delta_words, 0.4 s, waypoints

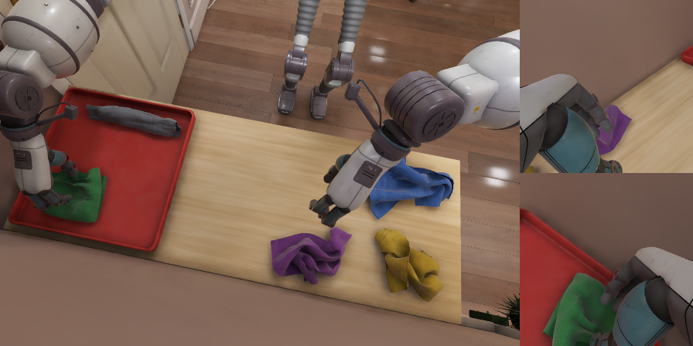R -456 705 181, -3 100 1, -14 0 -99, 44, tips 21 26 153, 30 90 155, 6 90 155. L 157 593 140, -15 99 8, 40 -1 92, 44, tips 21 -26 153, 30 -90 155, 6 -90 154. Base. Camera 765, 3 96 29, 100 -3 0

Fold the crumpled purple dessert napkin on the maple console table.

R right 22 up 112 away 32 tipaway 6 cw 4 tipleft 5 close 1t500500500i500500499m500500500 L right 0 close 1t500500500i500500500m500500500
